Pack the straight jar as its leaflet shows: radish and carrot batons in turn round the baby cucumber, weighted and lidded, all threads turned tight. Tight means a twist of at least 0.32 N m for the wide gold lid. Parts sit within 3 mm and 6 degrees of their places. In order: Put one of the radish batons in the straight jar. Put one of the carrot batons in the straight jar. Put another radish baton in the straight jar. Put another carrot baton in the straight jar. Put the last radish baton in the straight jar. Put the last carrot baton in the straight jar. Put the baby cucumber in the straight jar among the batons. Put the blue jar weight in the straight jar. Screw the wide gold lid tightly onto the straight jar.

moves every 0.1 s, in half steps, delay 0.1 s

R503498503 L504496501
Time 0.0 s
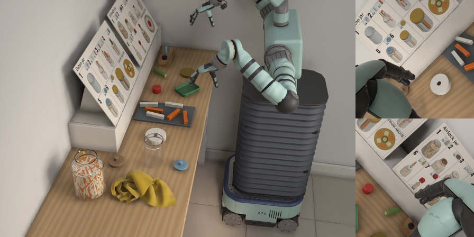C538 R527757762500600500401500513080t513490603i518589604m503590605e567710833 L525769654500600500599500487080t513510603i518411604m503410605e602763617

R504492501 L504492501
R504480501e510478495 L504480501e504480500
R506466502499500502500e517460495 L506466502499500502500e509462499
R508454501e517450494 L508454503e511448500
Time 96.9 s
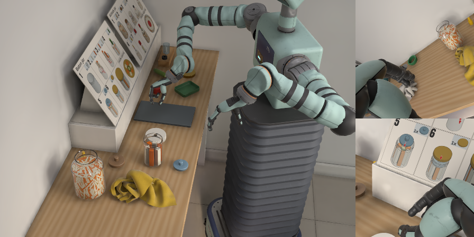C538 R476801665489586449402499519008t513525604i513554606m506536562e514743753 L536735545500600500598500519080t513510603i518411604m503410605e624721534

hold
R501502520506494500500t500496501i500503500
R502508548513488499500t500492501i500507500
R502512575522482498500t500493500
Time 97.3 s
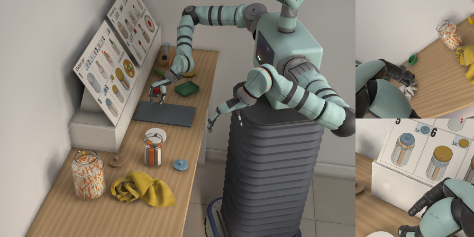C538 R476802669492588454401498514012t512521605i513557606m506536562e515741756 L536735544500600500598500519080t513510603i518411604m503410605e624721534

R503518595531478497500
R505522608535472498500e524454550
R503524612539470499500e527454548
R505524615540470502500e530460545
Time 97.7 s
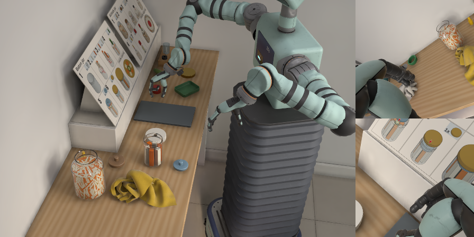C538 R477808692499597477400498493019t512517604i513561606m506536562e521732767 L536735545500600500598500519080t513510603i518411604m503410605e624721534

R505524615539470504500
R506526617538470506500
R506528617538470508500
R508528618536470511500
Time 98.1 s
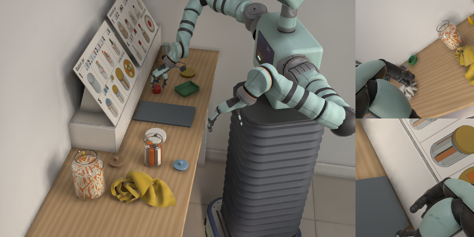C538 R477814719496600506405498470019t512517604i513561606m506536562e529727777 L536735544500600500598500519080t513510603i518411604m503410605e624721534

R508528618538470514500e538490535
R508528616537472516500e538496531
R508528616534472517500e543504533
R508528618534470519500e546508532
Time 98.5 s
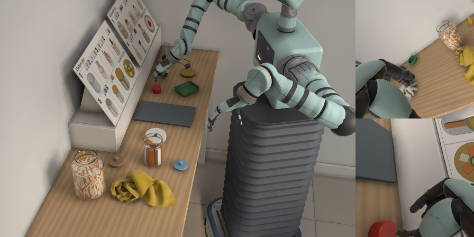C538 R478821746480593530414499449019t512517604i513561606m506536562e538726785 L536735544500600500598500519080t513510603i518411604m503410605e624721534

R508528616532470523500e544516531 Le500498500
R508526610530472524500
R510524600527474520500
R509518578520480516500
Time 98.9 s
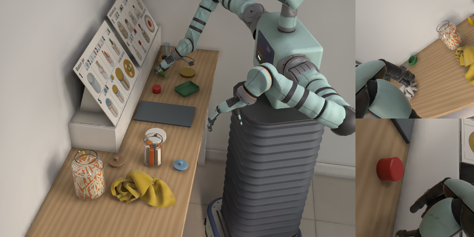C538 R478827771458580543428500431019t512517604i513561606m506536562e548730791 L536735545500600500598500519080t513510603i518411604m503410605e624721534

R506512553512486513500
R502504529508492507500
hold
hold
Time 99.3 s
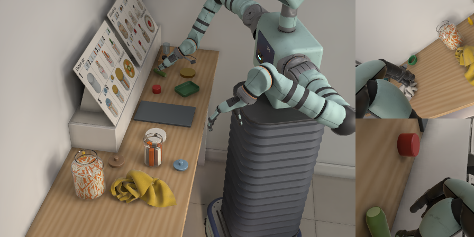C538 R479829778451574545433500426019t512517604i513561606m506536562e551733793 L536735545500600500598500519080t513510603i518411604m503410605e624721534

hold
hold
hold
R501498498
hold
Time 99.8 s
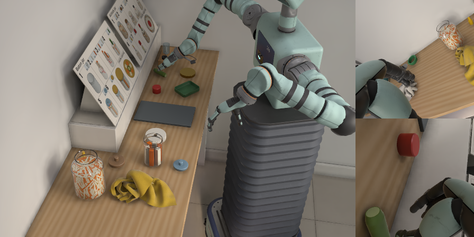C538 R479829778451574545433500426019t512517604i513561606m506536562e550733793 L536735545500600500598500519080t513510603i518411604m503410605e624721534

hold
R511506500499502502500
R521516501
R524522505500504500500
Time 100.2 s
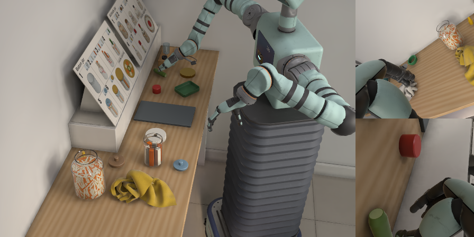C538 R481831778451574545432500427019t512517604i513561606m506536562e551734793 L536735545500600500598500519080t513510603i518411604m503410605e624721534

R519526505500504500500
R512526502
R506524500e489518494
R504520501
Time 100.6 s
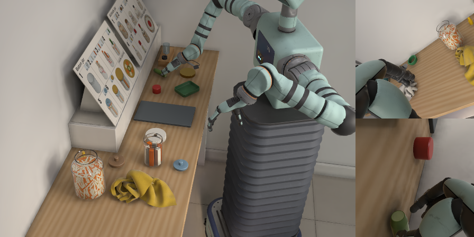C538 R483837779451574546431499428019t512517604i513561606m506536562e550739792 L536735545500600500598500519080t513510603i518411604m503410605e624721534

R500514500
R500504500
hold
hold
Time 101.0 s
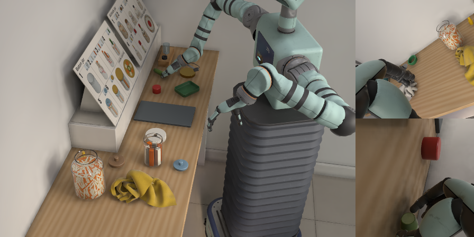C538 R483840779452574546431500428019t512517604i513561606m506536562e549740791 L536735545500600500598500519080t513510603i518411604m503410605e624721534

Rt500503500i500496499
R502496501t500505500i500494499
Ri500494500
Rt500504500
Rt500503500i500496500
